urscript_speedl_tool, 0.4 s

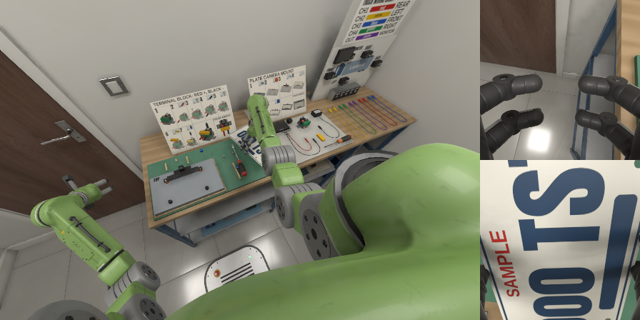R 85 696 585, 2 100 -7, -79 -2 -61, 126, tips 18 -82 142, 18 80 143, -18 81 143, -18 -82 142. L -607 634 287, -37 71 60, 85 0 52, 30, tips 18 23 131, 18 -23 131, -18 -23 131, -18 23 131. Base. Camera 776, 0 82 57, 100 0 0

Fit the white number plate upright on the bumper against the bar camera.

speedl(in_tool([0.002, 0.157, -0.039, 0.04, -0.06, -0.56]), a=5) # right
rq_move(0) # right
set_thumb([0.000, 0.000, 0.000]) # right
set_index([0.000, 0.000, 0.000]) # right
set_middle([0.000, 0.000, 0.000]) # right
set_ring([0.000, 0.000, 0.000]) # right
speedl(in_tool([0.000, 0.000, 0.000, 0.00, 0.00, 0.00]), a=5) # left
rq_move(195) # left
set_thumb([0.000, 0.000, 0.000]) # left
set_index([0.000, 0.000, 0.000]) # left
set_middle([0.000, 0.000, 0.000]) # left
set_ring([0.000, 0.000, 0.000]) # left
set_base([0.000, 0.000, 0.000])
